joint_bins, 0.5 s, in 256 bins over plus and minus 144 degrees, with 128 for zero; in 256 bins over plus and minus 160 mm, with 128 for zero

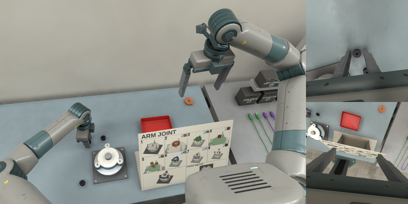R joints 101 39 -64 114 -67 115 -97, 487 -190 470, 0 0 -100, 0 -100 0, 128. L joints 61 38 -79 91 -113 83 126, 618 239 14, 0 0 -100, 96 -26 0, 38. Torso joints 801. Base. Camera 59 170 1079, 54 -24 -80, -29 -95 9

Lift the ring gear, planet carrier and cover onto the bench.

128 128 128 128 128 128 128 255 132 129 128 132 131 132 130 76 127 128 128 128
